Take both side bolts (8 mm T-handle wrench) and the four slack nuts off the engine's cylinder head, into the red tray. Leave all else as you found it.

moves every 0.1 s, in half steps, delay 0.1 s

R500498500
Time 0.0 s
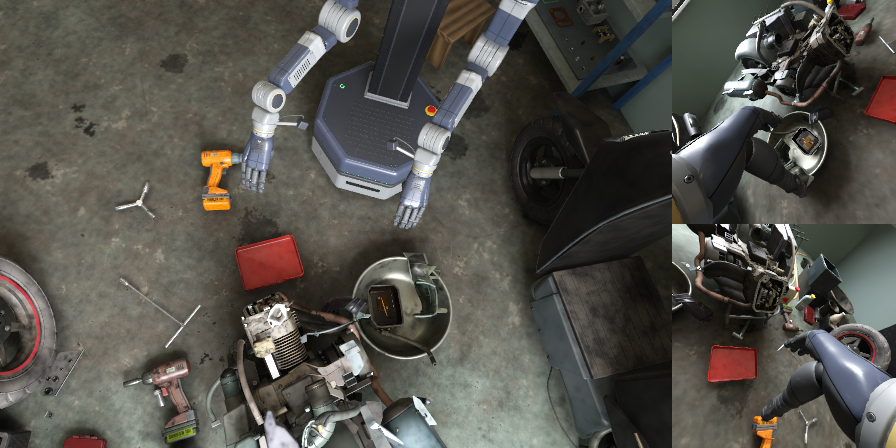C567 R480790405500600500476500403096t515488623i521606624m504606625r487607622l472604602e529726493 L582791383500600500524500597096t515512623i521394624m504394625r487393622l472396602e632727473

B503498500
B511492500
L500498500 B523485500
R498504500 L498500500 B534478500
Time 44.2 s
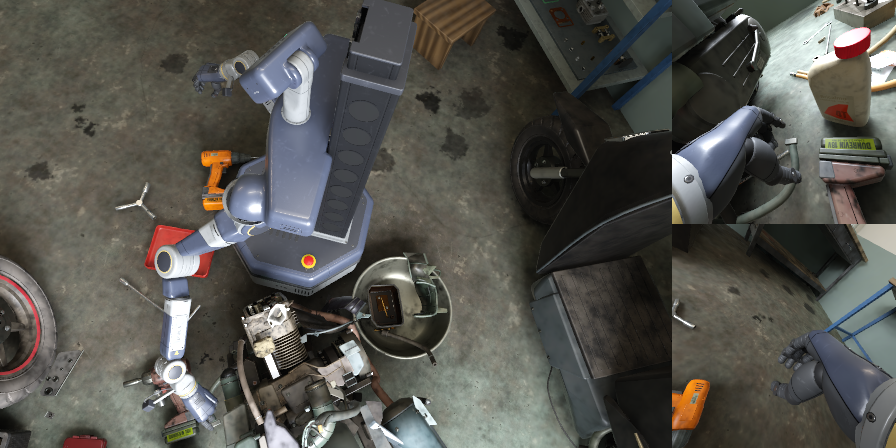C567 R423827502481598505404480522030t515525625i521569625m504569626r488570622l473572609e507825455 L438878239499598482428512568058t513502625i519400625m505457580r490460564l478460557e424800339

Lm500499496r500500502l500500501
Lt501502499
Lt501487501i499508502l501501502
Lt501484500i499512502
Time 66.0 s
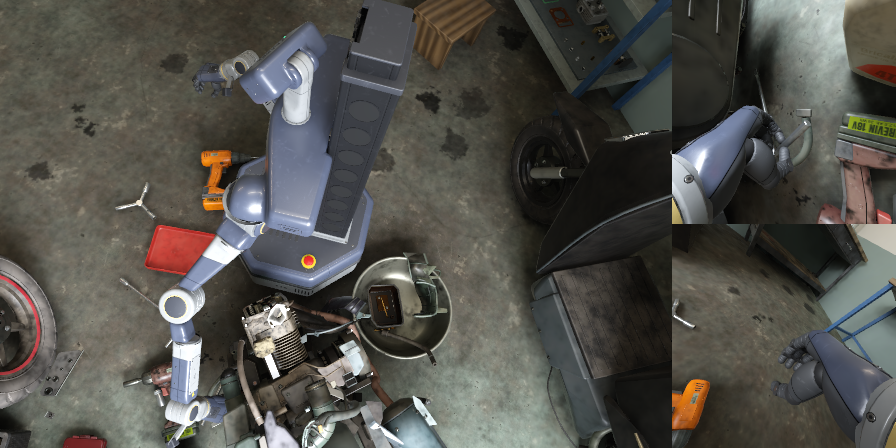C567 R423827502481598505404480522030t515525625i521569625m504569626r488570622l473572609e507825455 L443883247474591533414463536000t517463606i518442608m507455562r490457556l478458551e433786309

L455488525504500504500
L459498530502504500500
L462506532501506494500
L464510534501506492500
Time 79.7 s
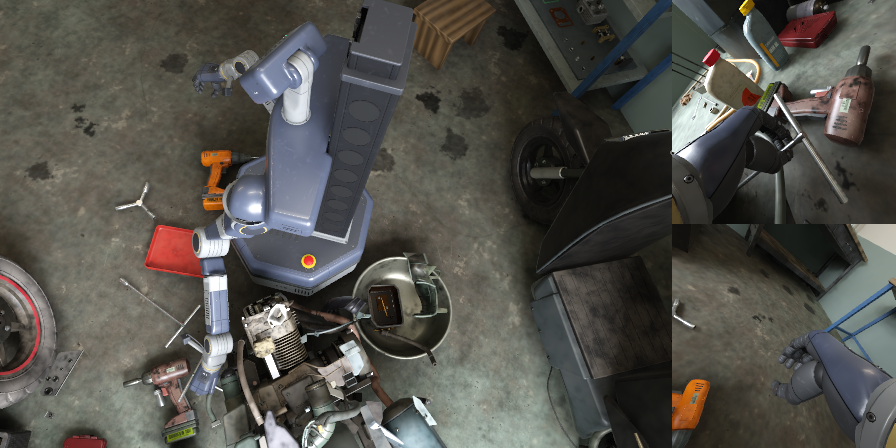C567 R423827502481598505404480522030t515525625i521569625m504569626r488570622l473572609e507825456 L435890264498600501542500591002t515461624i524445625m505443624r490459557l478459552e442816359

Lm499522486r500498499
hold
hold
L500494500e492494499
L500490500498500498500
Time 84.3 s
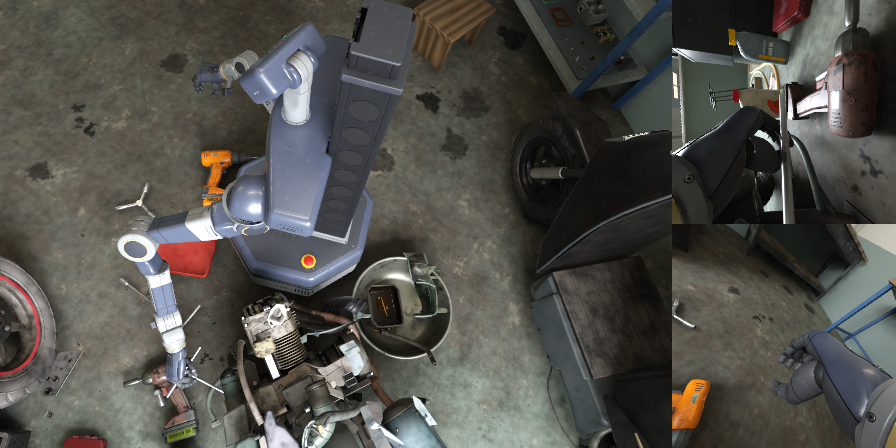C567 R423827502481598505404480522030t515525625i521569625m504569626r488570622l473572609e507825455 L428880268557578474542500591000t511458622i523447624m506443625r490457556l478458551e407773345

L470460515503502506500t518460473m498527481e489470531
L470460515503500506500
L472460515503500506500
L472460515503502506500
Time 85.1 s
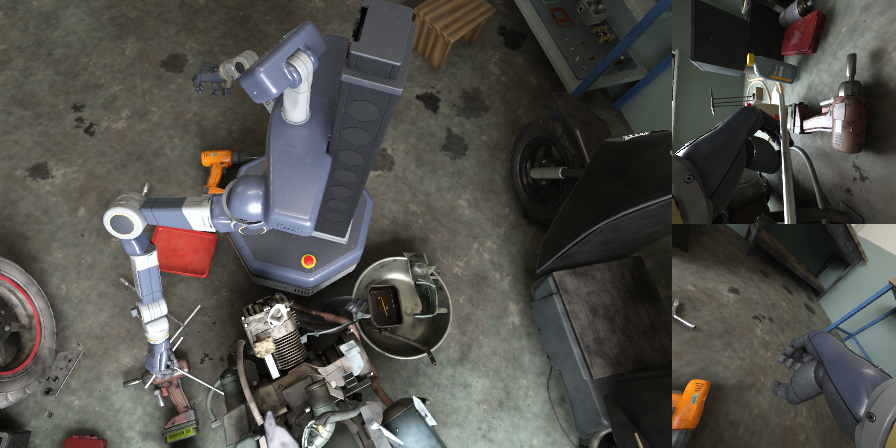C567 R423827502481598505404480522030t515525625i521569625m504569626r488570622l473572609e507824455 L415864274547585477544500590000t511458622i523447624m506443625r490457556l478458551e402757355

L461458526502502504500
L459458528502504502500e500454514
L459456528502504502500e502460520
L457456529502504504500e503462525
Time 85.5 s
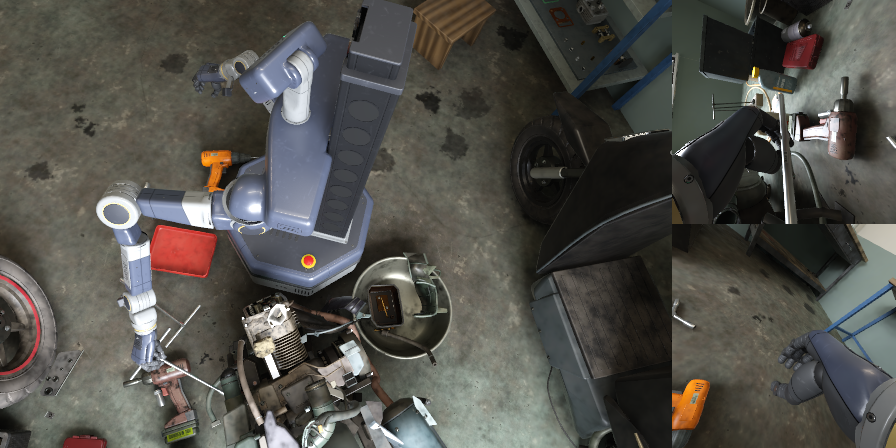C567 R423827502481598505404480522030t515525625i521569625m504569626r488570622l473572609e507824455 L406855280544587478546499589000t511458622i523447624m506443625r490457556l478458551e402746358

L460460532502504504500i495522487m499527479e505464527
L464464534502504502500e507470531
L471468541502504502500
L477474548
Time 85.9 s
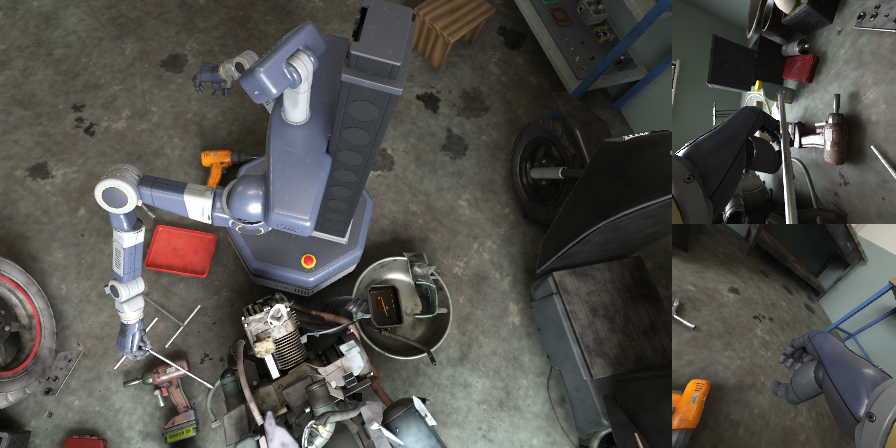C567 R423827502481598504404480522030t515525625i521569625m504569626r488570622l473572609e507825455 L397847287541588478549499587000t512459622i523447624m505443624r490457556l478458551e403739364

L486480555500504500500e511486549
L493486560500506500500t514461473i493528484m500510495
L503492567t507473482i493532483m500495509
L506500573500504500500t502472479i493529486m500494509
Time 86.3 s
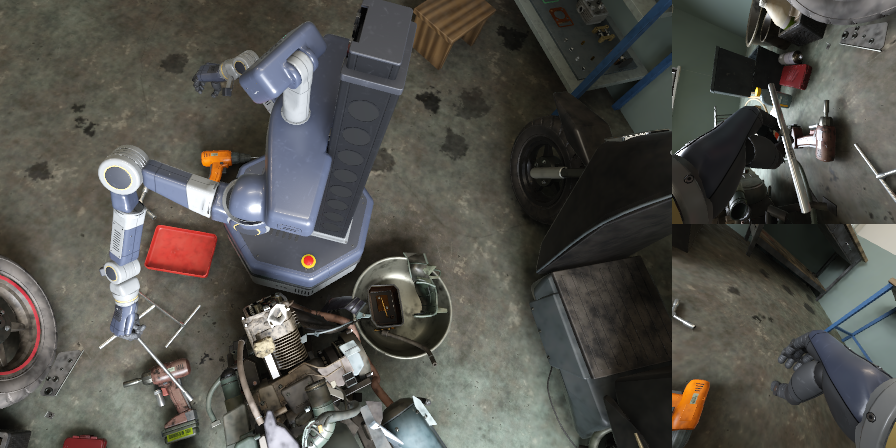C567 R423827502481598505404480522030t515525625i521569625m504569626r488570622l473572609e507825455 L394843298539589477552499586000t520446618i525442625m505467608r490457556l478458551e406734375

L510504578498504498500t503471479m500500502
L512502578498504498500t504470478i493530485m500503498
L516504578498504498500e531506568
L516504574498504498500i493530485e535508568
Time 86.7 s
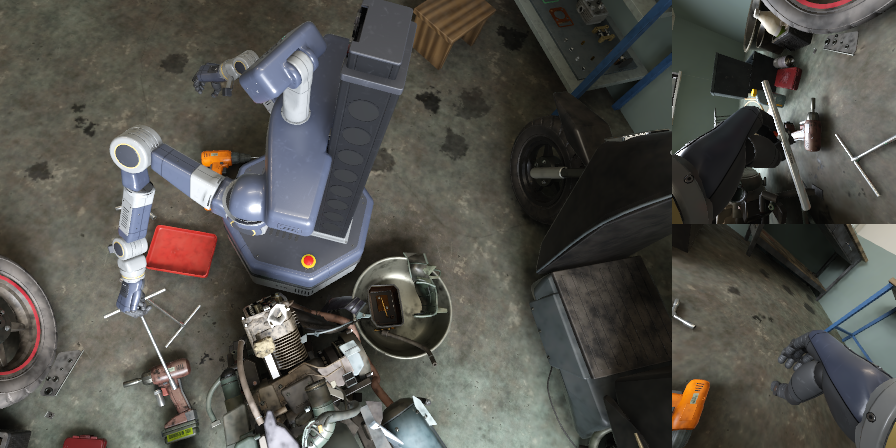C567 R423827502481598504404480522030t515525625i521569625m504569626r488570622l473572609e507825455 L395844315539589475554499584000t517444618i525443626m505463615r490457556l478458551e410734388

L520506571498504498500t507471477e536508560
L523508567500504500500i493530484e538510556
L527510561500504500500i493531484e540512555
L534510556498502498500
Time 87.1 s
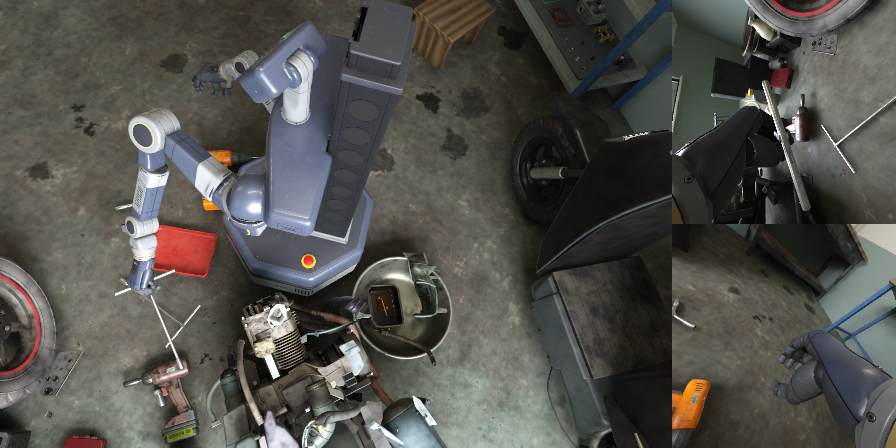C567 R423827502481598504404480522030t515525625i521569625m504569626r488570622l473572609e507825455 L399846331539588474557499582000t517444618i524443626m505464614r490457556l478458551e419736403

L538512553e541514547
L541514551498502498500t508470477e547520549
L541516549e553524550
L541516547498502498500t508470476e559528549
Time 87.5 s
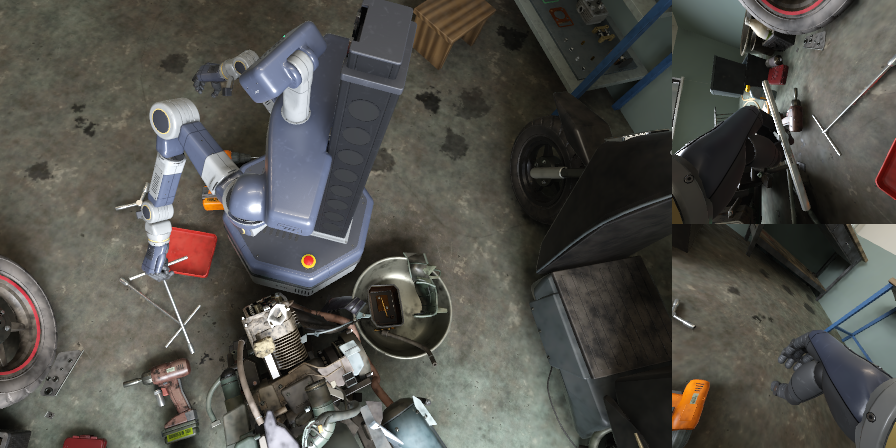C567 R423827502481598504404480522030t515525625i521569625m504569626r488570622l473572609e507824455 L407849343539588472558499581000t517444618i524443626m505464614r490457556l478458551e428739414

L541514547t508469476i492533483m499503499e561522545
L541514547t509469476e562522539
L532512538498500498500t509469475e551516530
L523508527498502498500t509467474i491534482m500503498e534510518
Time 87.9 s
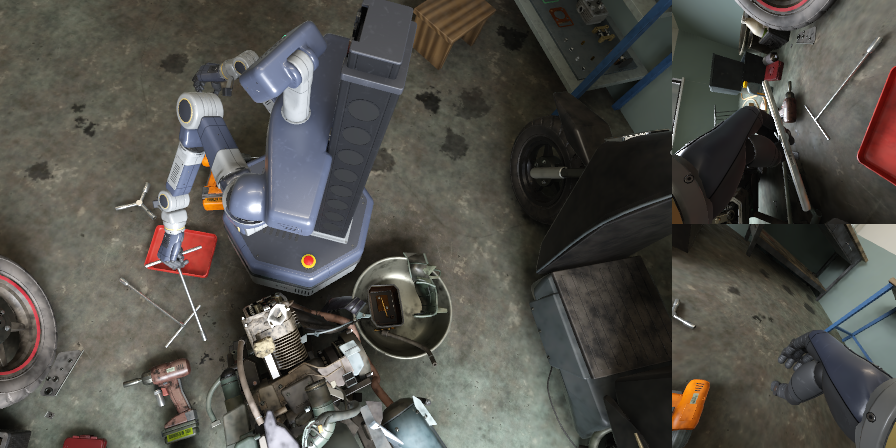C567 R423827502481598504404480522030t515525625i521569625m504569626r488570622l473572609e507825455 L416853353540587472559499581000t517445619i525443626m505464615r490457556l478458551e442744424

L510502515e521504510
hold
hold
L500498498i491535481
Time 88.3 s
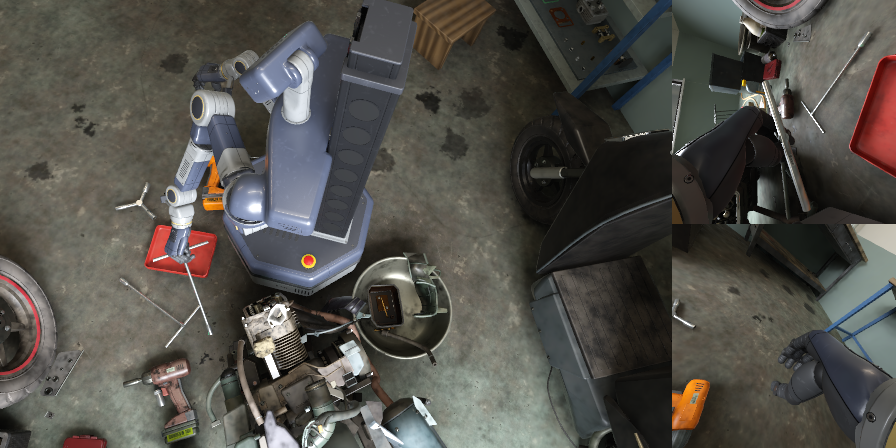C567 R423827502481598504404480522030t515525625i521569625m504569626r488570622l473572609e507825455 L420854357540587471560499580000t517445619i525443627m505465615r490457556l478458551e447746426

Lt510466473
hold
hold
L500500500
Li491536480
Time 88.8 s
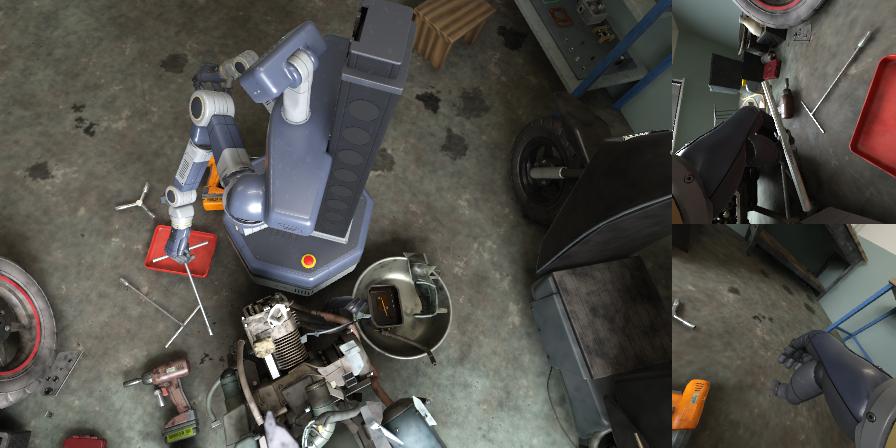C567 R423827502481598504404480522030t515525625i521569625m504569626r488570622l473572609e507825455 L420854357540587471560499580000t517444619i525443627m505465615r490457556l478458551e447746426

Lt511466472
Lm499503498
hold
B499497503
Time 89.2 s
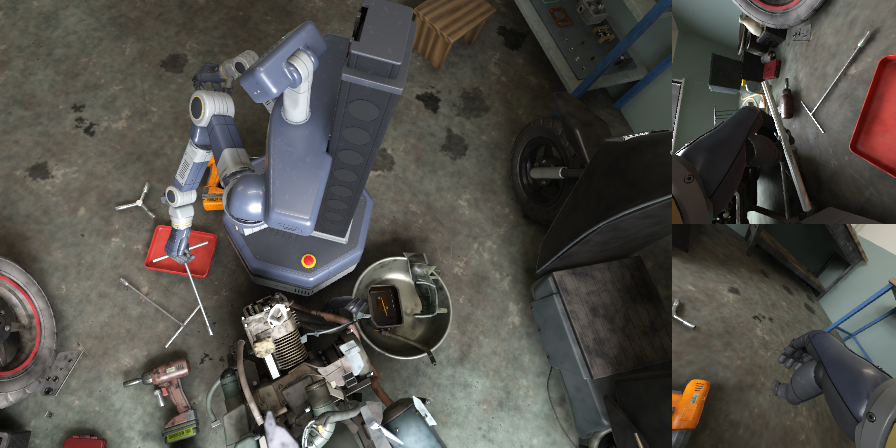C567 R423827502481598504404480522030t515525625i521569625m504569626r488570622l473572609e507825455 L420854357540587471560499580000t518444619i525443627m505465615r490457556l478458551e447746426

B494490510
Lm500503498 B488478520
Lt511465471 B483467531
B479457540
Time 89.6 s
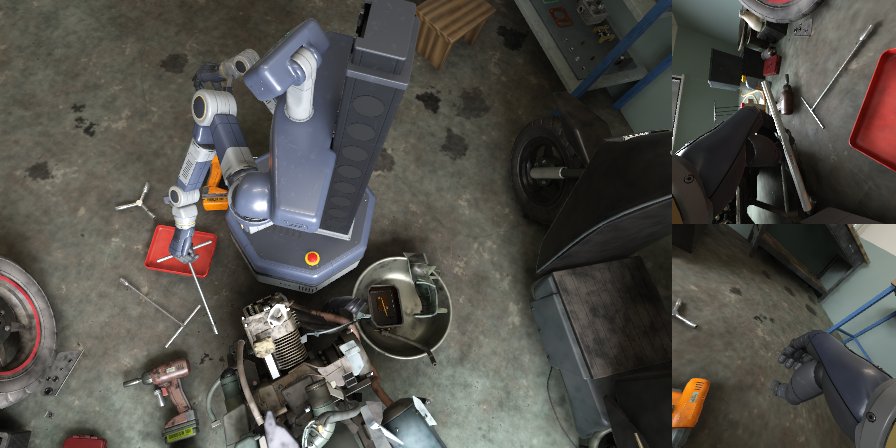C567 R423827503481598504404480519030t515525625i521569625m504569626r488570622l473572609e509825459 L424854358541587472557499582000t518444619i525443627m504465615r490457556l478458551e449746428

B475451546
Lt512466471 B473446551
B472444553
B473444552
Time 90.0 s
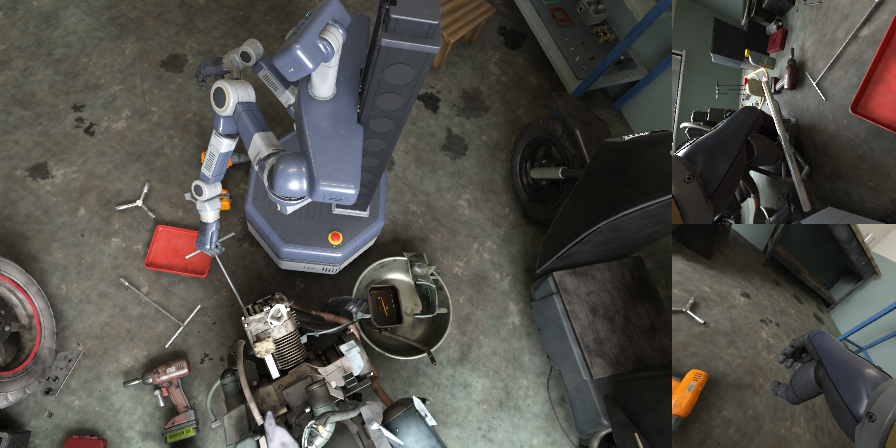C567 R425827509480598501402480506030t515525625i521569625m504569626r488570622l473572609e516825477 L446854365544587478546499589000t518444619i525443627m505465615r490457556l478458551e461746438

B474447549
B477453545
L500498498t513465471 B481461537
B485471528
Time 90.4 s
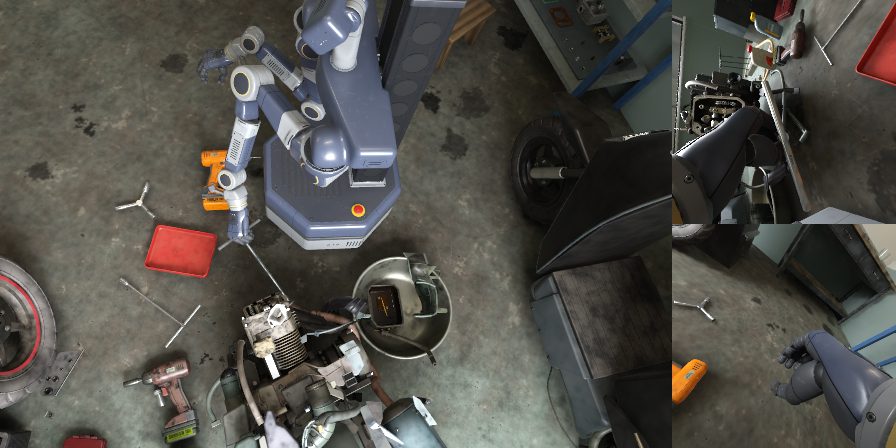C567 R426827516480598498402480491030t515525625i521569625m504569626r488570622l473572609e520825498 L468854377547587485532499595000t518444619i525443627m505465615r490457556l478458551e472746451

B490482518
hold
hold
hold
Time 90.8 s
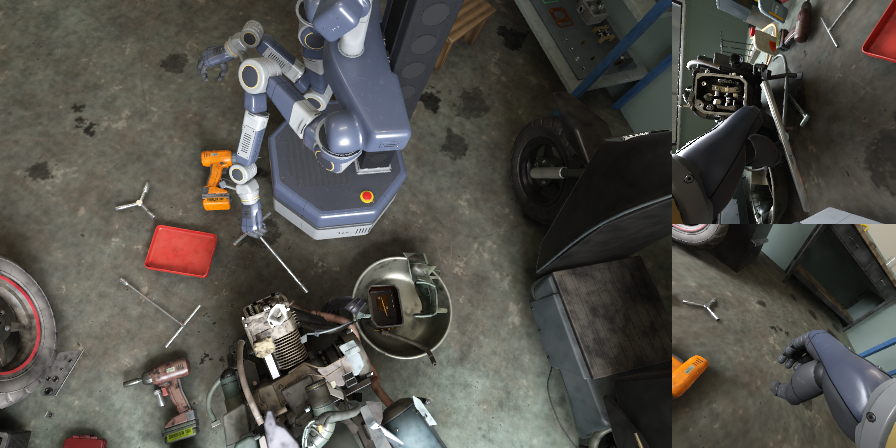C567 R426827518481598497403480485030t515525625i521569625m504569626r488570622l473572609e521825506 L477854382548587488526499597000t518444619i525443627m505465615r490457556l478458551e476746456

hold
hold
hold
hold
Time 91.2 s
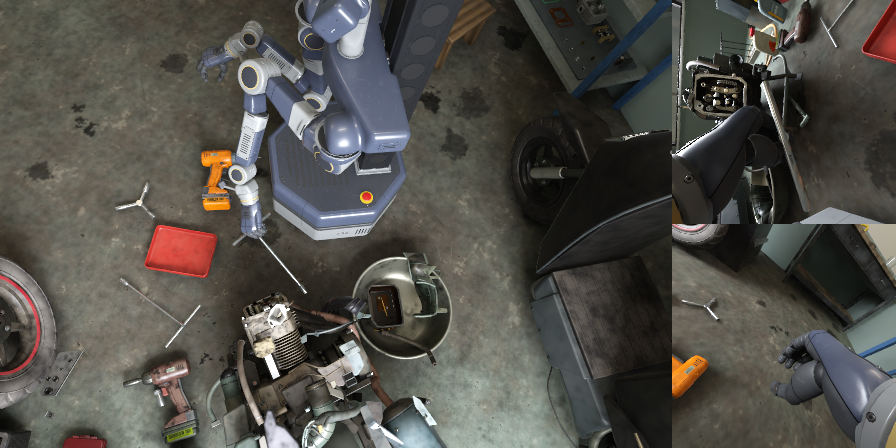C567 R426827518481598497403480485030t515525625i521569625m504569626r488570622l473572609e521825505 L476854381548587488526499596000t518444619i525443627m505465615r490457556l478458551e476746456

L500512500498500498500
L500528500496500496500
L500548500495498493500e502560500
L498562498495498491500e504574498
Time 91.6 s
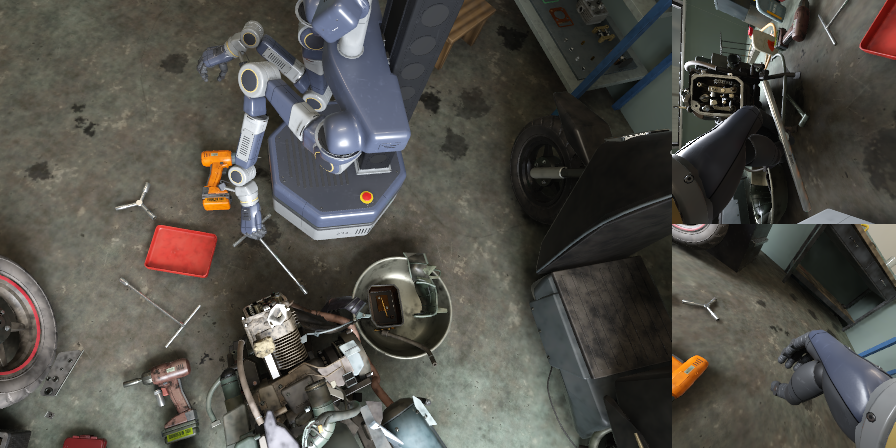C567 R426827518481598497403480485030t515525625i521569625m504569626r488570622l473572609e521825505 L476858381550586487526500597000t518444619i525443627m505465615r490457556l478458551e476749456

L498568498493498489500e509584495
L498570498493498489500e517590494
L498570500493498491500e523588492
L498568500493498491500e529590489
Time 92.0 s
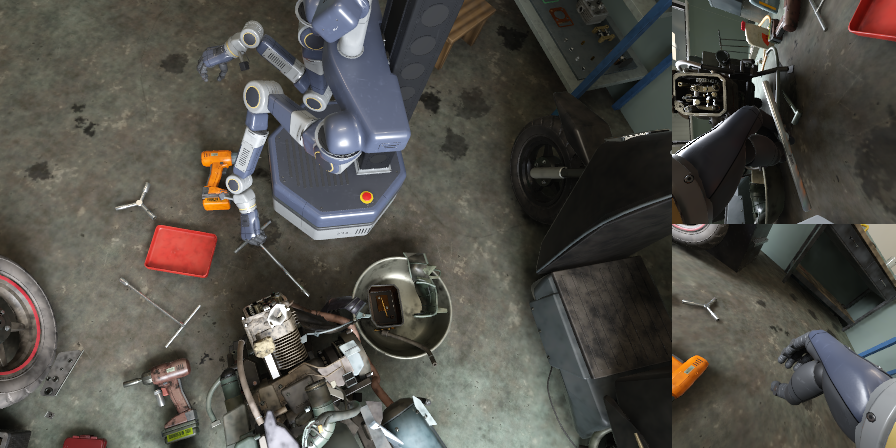C567 R426827518481598497403480485030t515525625i521569625m504569626r488570622l473572609e521825506 L476874381557581484524502597000t518444619i525443627m505465615r490457556l478458551e478767455

L498570500495498489500e534592482
L498570500495498489500e535590472
L498566500495498491500e532584463
L498562498495498491500e529576457
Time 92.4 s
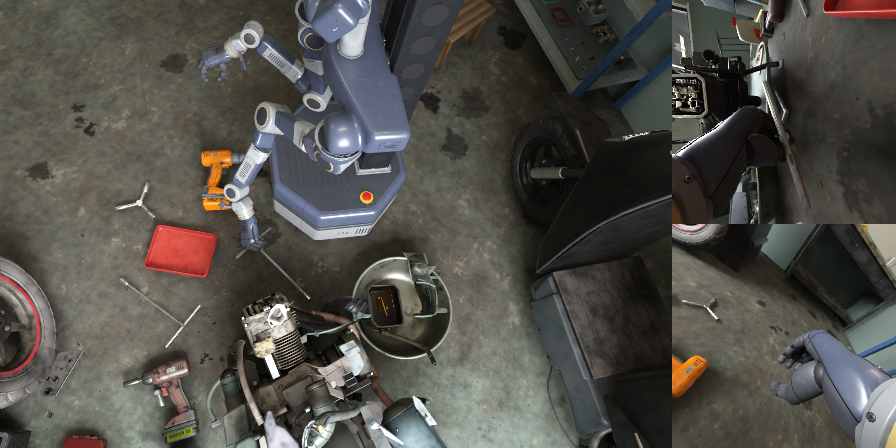C567 R426827518481598497403480485030t515525625i521569625m504569626r488570622l473572609e521825506 L476889381563576482523505597000t518444619i525443627m505465615r490457556l478458551e485787451

L498552500495500493500e521562454
L498540500494500495500e511542457
L498526500496498496500e500528464
L498520498496498496500
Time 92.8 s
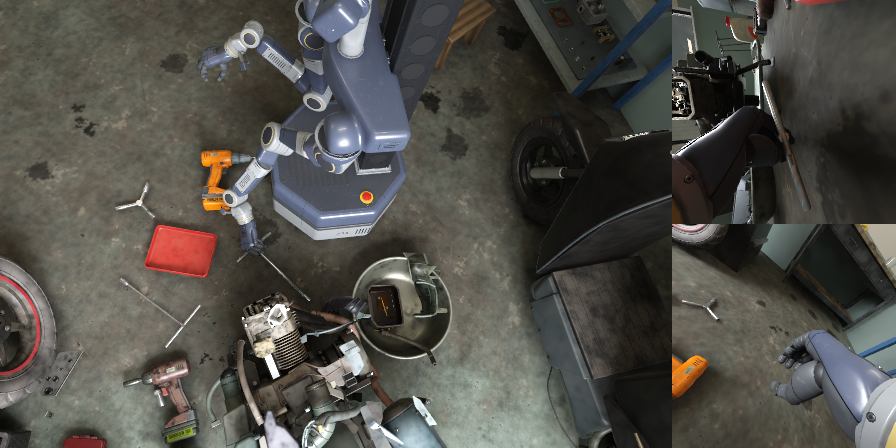C567 R426827518481598497403480485030t515525625i521569625m504569626r488570622l473572609e521824506 L476900381567572479523507597000t518444619i525443627m505465615r490457556l478458551e489800441

L496516500
L498516500496500498500
L498512500
L500506498
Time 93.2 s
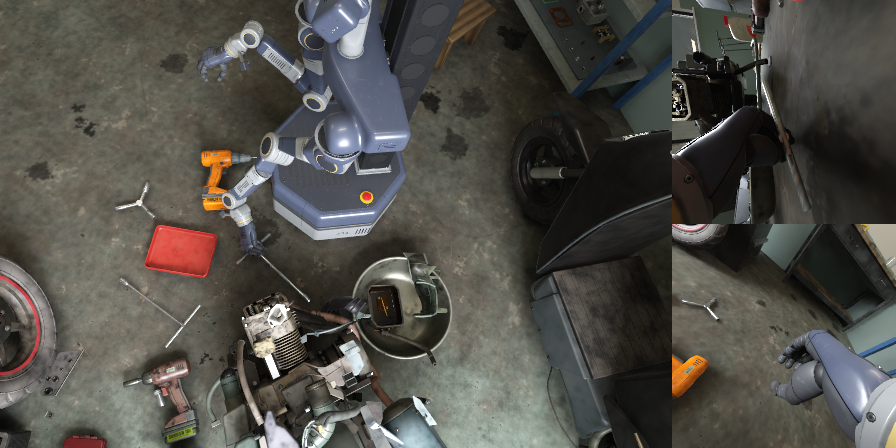C567 R426827518481598497403480485030t515525625i521569625m504569626r488570622l473572609e521825505 L476904380569570478522508597000t518444619i525443627m505465615r490457556l478458551e489805435

L498500500
hold
L500498500
hold
hold
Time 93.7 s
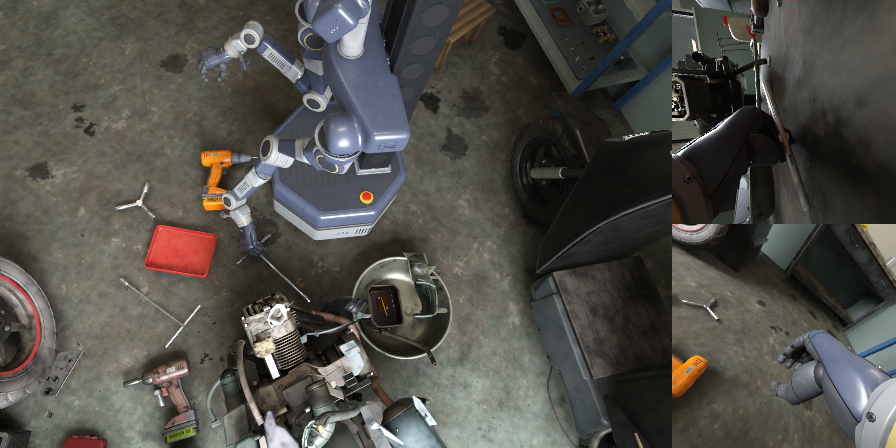C567 R426827518481598497403480485030t515525625i521569625m504569626r488570622l473572609e521825505 L476905380568570478522508597000t518444619i525443627m505465615r490457556l478458551e488806433

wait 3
L498496500
hold
hold
L500498500
hold
hold
L500500500
hold
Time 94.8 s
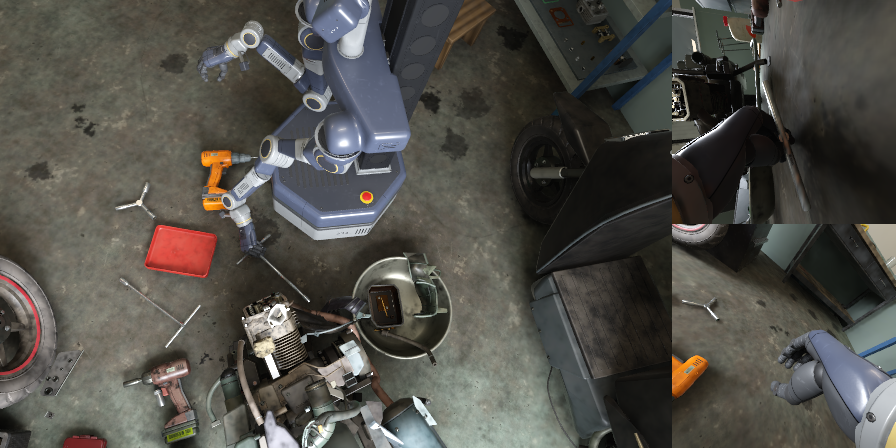C567 R426827518481598497403480485030t515525625i521569625m504569626r488570622l473572609e521825505 L475904380568570478522508597000t518444619i525443627m505465615r490457556l478458551e488806433

hold
hold
L502500500t507481488i495520493m500502499
Lt500499500i500501500m500501500
Lt499501500i499499500m500498500
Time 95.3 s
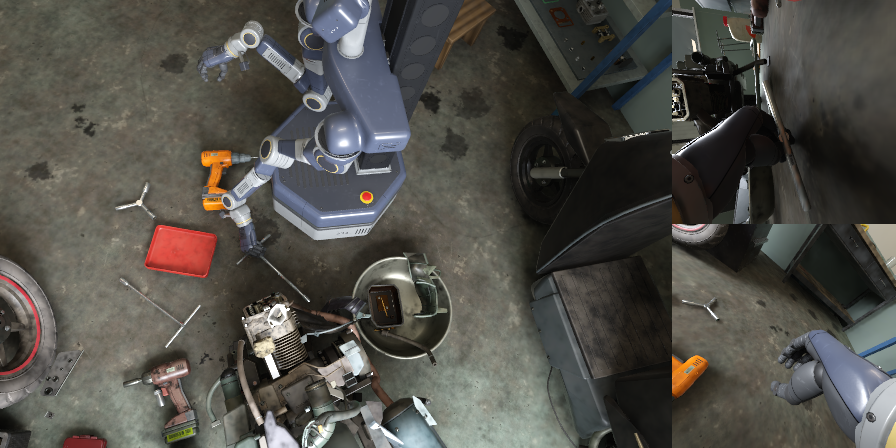C567 R426827518481598497403480485030t515525625i521569625m504569626r488570622l473572609e521825505 L475905380568570478522508597000t519444619i527443627m505465615r490457556l478458551e488806432

Lt499502499i498497500m500497500
Lt500503499i498497499m500495500
Lt499511502i498495499m501487505r500501502l500501501
Lt497523504i497488498m502475509r500502504l500500503
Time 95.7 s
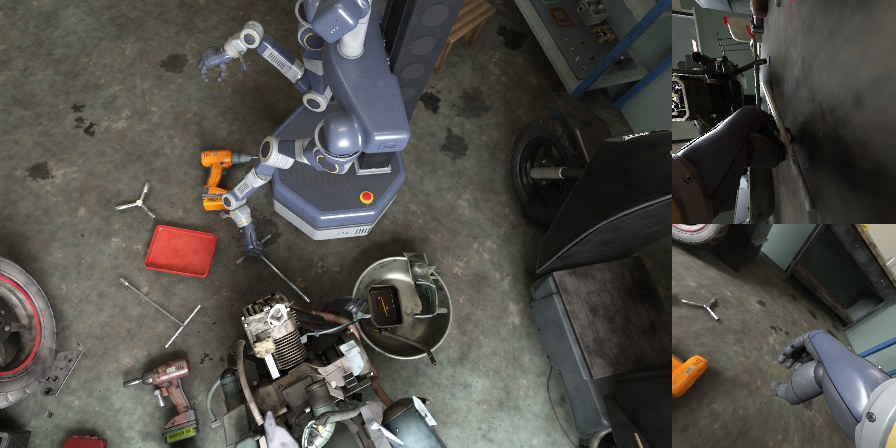C567 R426827518481598497403480485030t515525625i521569625m504569626r488570622l473572609e521825506 L475905380569569478522508597000t519447619i526439627m504463614r490457556l478458551e488806432

Lt497530504i498480497m501465509r500501503l500501504
Lt497532503i497475497m501469506r500501506
Li499487500m500478502l501503504
Lt499512500i500498501m500488501r500501505l501502503
